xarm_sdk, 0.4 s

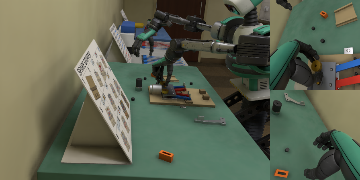R 555 -151 128, 0 -1 -100, 86 51 -1, 67, tips 15 6 125, 21 88 126, 4 88 126, -12 88 122, -28 90 109. L 467 86 54, -1 0 -100, -52 86 0, 32, tips 16 -24 124, 24 -70 126, 6 -71 126, -10 -41 66, -21 -39 60. Base. Camera 617 1288 446, -1 -94 -35, -100 0 5
right.set_servo_cartesian([555.3, -151.3, 127.8, -179.4, 0.6, 120.4])
right.set_gripper_position(590)
right.move_thumb(15.2, 5.9, 124.5)
right.move_index(20.8, 87.6, 125.5)
right.move_middle(4.0, 87.5, 125.8)
right.move_ring(-12.2, 88.2, 122.0)
right.move_little(-27.5, 90.2, 108.7)
left.set_servo_cartesian([466.8, 86.3, 53.9, 179.9, -0.5, -148.9])
left.set_gripper_position(284)
left.move_thumb(15.5, -23.5, 124.1)
left.move_index(23.7, -70.2, 125.7)
left.move_middle(6.2, -70.9, 125.6)
left.move_ring(-9.7, -40.6, 65.7)
left.move_little(-21.4, -39.2, 59.6)
base.move(0.0, 0.0, 0.0)

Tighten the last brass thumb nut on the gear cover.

right.set_servo_cartesian([555.4, -151.3, 127.9, -179.4, 0.6, 120.4])
right.set_gripper_position(586)
right.move_thumb(14.9, 6.5, 124.5)
right.move_index(20.9, 87.1, 125.6)
right.move_middle(4.0, 87.4, 125.8)
right.move_ring(-12.2, 88.1, 122.0)
left.set_servo_cartesian([466.3, 84.8, 53.4, 179.7, 0.2, -106.9])
left.set_gripper_position(288)
left.move_thumb(15.7, -23.6, 124.1)
left.move_index(24.1, -70.7, 125.8)
left.move_middle(5.4, -70.4, 125.6)
left.move_ring(-9.8, -40.6, 65.5)
left.move_little(-21.2, -39.2, 59.7)
